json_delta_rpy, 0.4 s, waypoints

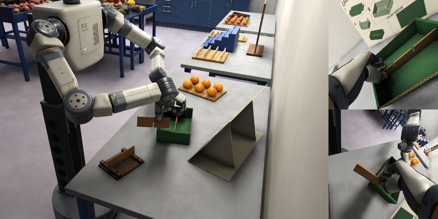R 502 -76 985, -1 0 -100, -42 91 0, 0, tips 15 39 124, 24 52 125, 6 52 125, -10 42 56, -22 41 51. L 526 137 899, 5 3 -100, -99 -11 -5, 0, tips 15 -39 124, 23 -54 125, 6 -51 125, -10 -43 56, -22 -42 51. Base. Camera 862 -1039 1624, -29 82 -50, 94 35 4

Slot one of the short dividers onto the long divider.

{"right": {"position": {"x": 73.1, "y": 102.9, "z": -5.0}, "rotation": {"roll": 0.2, "pitch": -0.6, "yaw": -27.6}, "thumb": {"thumb_x": 0.9, "thumb_y": 10.2, "thumb_z": -3.3}, "index": {"index_x": -1.6, "index_y": -4.6, "index_z": -2.0}, "middle": {"middle_x": -0.3, "middle_y": -5.0, "middle_z": -2.7}, "ring": {"ring_x": -0.5, "ring_y": -0.5, "ring_z": 0.6}, "little": {"little_x": 0.4, "little_y": 0.0, "little_z": -0.2}}, "left": {"position": {"x": 0.3, "y": 0.2, "z": -0.7}, "thumb": {"thumb_x": 0.2, "thumb_y": -11.1, "thumb_z": -3.9}, "index": {"index_x": -0.6, "index_y": 3.9, "index_z": -1.3}, "middle": {"middle_x": -0.3, "middle_y": 6.5, "middle_z": -3.4}, "ring": {"ring_x": -0.1, "ring_y": -0.2, "ring_z": -0.4}, "little": {"little_x": 0.3, "little_y": -0.1, "little_z": 0.2}}, "base": {"forward": 0.0, "left": 0.1, "turn_left": 0.0}}
